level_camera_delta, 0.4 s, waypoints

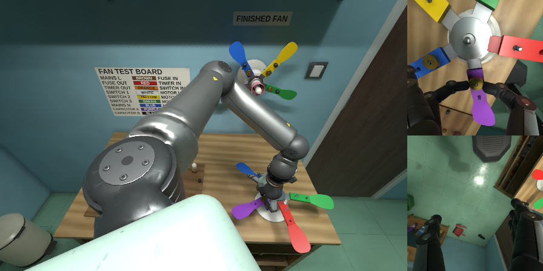R 538 330 -121, 0 100 0, -44 0 90, 126, tips 0 -75 145, 23 74 147, 0 74 147, -23 74 147. L 236 666 354, -1 100 8, 18 8 -98, 21, tips 0 22 128, 23 -103 128, 0 -17 131, -23 -103 128. Base. Head 64 42. Camera 783, 0 67 74, 100 0 0

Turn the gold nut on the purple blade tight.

L499498499500396498516t500506501i500500500m500491500r500500501 B500500500
